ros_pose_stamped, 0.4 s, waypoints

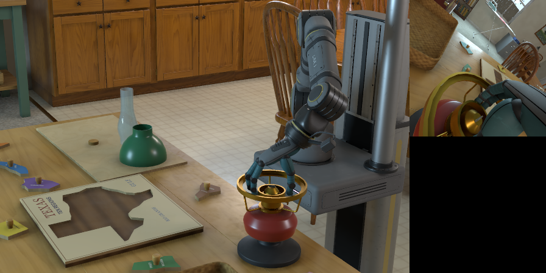R 411 329 145, 0 0 -100, 89 -46 0, 59, tips 12 3 105, 18 74 105, 3 75 106. Base. Camera 1151 1360 720, -46 -82 -34, -87 49 1
pose: {position: {x: 0.4109, y: 0.3285, z: 0.1453}, orientation: {x: -0.853, y: -0.521, z: 0.002, w: 0.001}}
gripper: {position: 0.0593}
thumb: {thumb_x: 0.0121, thumb_y: 0.0027, thumb_z: 0.1045}
index: {index_x: 0.0179, index_y: 0.0745, index_z: 0.1052}
middle: {middle_x: 0.0026, middle_y: 0.0747, middle_z: 0.1057}
base: {forward: 0.0000, left: 0.0000, turn_left: 0.000}

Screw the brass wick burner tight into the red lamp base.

pose: {position: {x: 0.4091, y: 0.3281, z: 0.1458}, orientation: {x: -0.525, y: -0.851, z: 0.004, w: -0.001}}
gripper: {position: 0.0645}
thumb: {thumb_x: 0.0121, thumb_y: 0.0011, thumb_z: 0.1045}
index: {index_x: 0.0179, index_y: 0.0782, index_z: 0.1051}
middle: {middle_x: 0.0036, middle_y: 0.0777, middle_z: 0.1057}
